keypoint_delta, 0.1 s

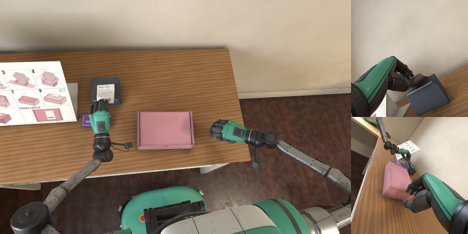R 290 964 249, -37 92 14, -87 -40 29, 21, tips 15 29 124, 21 65 126, 4 65 125, -13 66 122, -28 67 109. L -172 990 383, -10 47 88, 6 88 -46, 0, tips 16 -42 124, 21 -52 125, 4 -51 125, -12 -48 120, -27 -50 109. Base. Camera 1105, 12 94 32, 99 -13 0

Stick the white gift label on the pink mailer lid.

R500500500496498501504502498t500500500i500500500m500499499r500501500l500500500 L501471491498482511499481508t502486494i499508497m500505497r500500501l500500500 B500500500
